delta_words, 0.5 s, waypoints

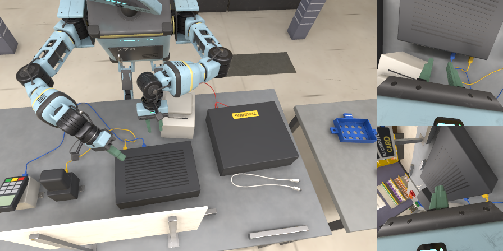R -203 831 365, 66 70 -26, -65 71 27, 0. L -92 845 498, 4 97 -24, -98 0 -17, 34. Base. Camera 1012, 4 85 52, 100 -5 0

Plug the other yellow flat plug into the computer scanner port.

R right 0 L right 91 down 58 away 4 tipaway 14 tipleft 2 B500500500
